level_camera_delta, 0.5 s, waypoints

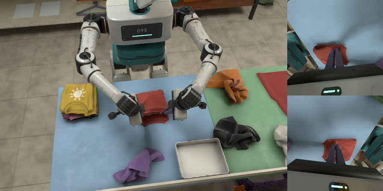R -24 1061 685, 18 89 42, -21 -38 90, 5. L 103 1061 701, -29 89 35, 2 37 -93, 5. Base. Camera 1115, -1 80 60, 100 1 0

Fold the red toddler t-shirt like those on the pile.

R501522491498501500495 L501521490499500499495
